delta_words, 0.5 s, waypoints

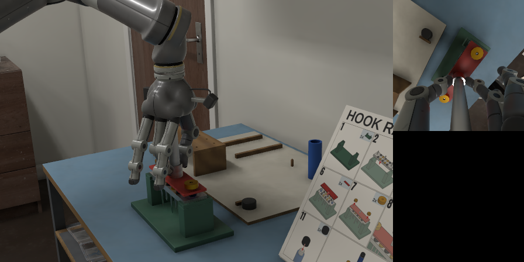R -64 406 1066, 0 100 0, -55 0 -83, 24, tips 0 -24 175, 30 95 176, 0 23 178, -30 96 176. Base. Camera 540, -2 31 95, 100 5 0

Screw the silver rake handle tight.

R left 2 cw 18 close 14t500520492i500500500m500467484r500500500 B500500500
